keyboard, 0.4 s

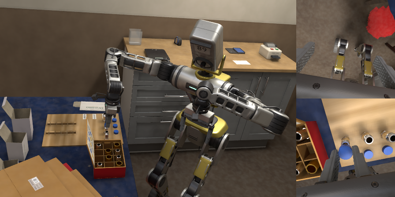R -109 882 1226, -12 99 -2, -17 0 98, 25. L 274 732 996, 0 100 0, -80 0 59, 110. Base. Camera 995, 5 50 86, 99 -11 0

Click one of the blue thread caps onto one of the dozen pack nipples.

R> d1 f34 s1 x25
